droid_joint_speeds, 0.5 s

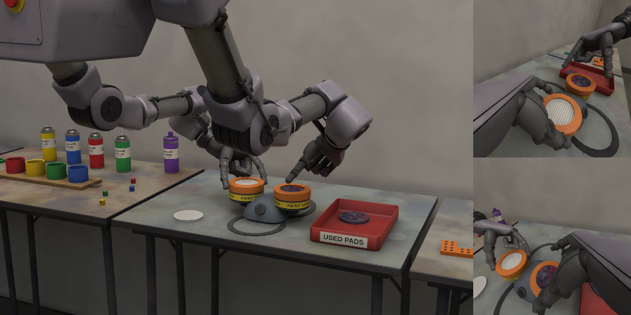R joints 33 -12 62 32 -70 -6, 608 -7 115, -27 57 -78, 94 35 -7, 69, tips 15 -10 124, 26 103 125, 5 44 74, -11 40 66, -27 38 59. L joints 31 3 59 50 -73 -21, 586 130 73, -29 -55 -78, -90 43 3, 58, tips 17 4 124, 25 -93 126, 5 -44 60, -12 -43 56, -28 -40 51. Torso joints 530. Base. Camera -524 -796 499, 74 63 -24, 65 -76 -1

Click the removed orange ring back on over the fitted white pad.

[0.00, 0.00, 0.00, 0.00, 0.00, 0.00, 0.29, 0.000, 0.000, 0.000, 0.000, 0.000, 0.000, 0.000, 0.000, 0.000, 0.000, 0.000, 0.000, 0.000, 0.000, 0.000, 0.01, -0.11, 0.27, -0.28, -0.28, 0.19, 0.27, -0.003, 0.020, -0.002, 0.003, -0.026, -0.002, 0.000, 0.002, 0.017, 0.000, 0.002, 0.010, 0.002, 0.004, 0.010, 0.001, 0.000, 0.000, 0.000]
